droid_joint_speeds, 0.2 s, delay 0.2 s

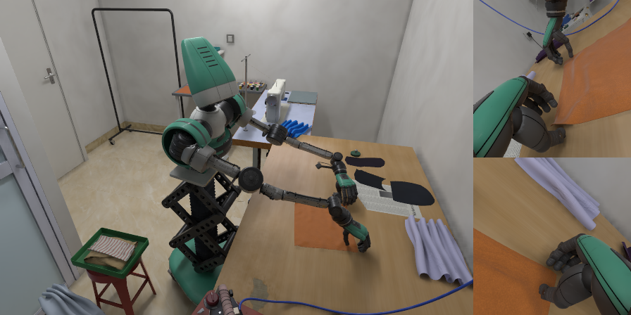R joints 71 2 -48 21 41 -43 5, 729 -119 822, 1 1 -100, 98 18 1, 31, tips 15 24 124, 21 70 126, 4 70 125, -12 71 122, -27 72 109. L joints 60 18 -38 32 105 -58 -85, 666 135 829, 19 -37 -91, -42 80 -42, 35, tips 15 -22 124, 21 -72 125, 4 -71 125, -13 -72 122, -28 -74 109. Torso joints 275. Base. Camera 613 -1075 1731, -33 80 -51, 93 38 -1

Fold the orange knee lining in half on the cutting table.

[-0.32, 0.61, -0.04, 1.42, -0.18, -0.50, 0.51, 0.67, 0.000, 0.000, 0.000, 0.000, 0.000, 0.000, 0.000, 0.000, 0.000, 0.000, 0.000, 0.000, 0.000, 0.000, 0.000, -0.22, 0.68, -0.46, 1.38, -0.05, 0.53, 1.16, 0.63, 0.000, 0.000, 0.000, 0.000, 0.000, 0.000, 0.000, 0.000, 0.000, 0.000, 0.000, 0.000, 0.000, 0.000, 0.000, -0.005, 0.000, 0.000, 0.00]
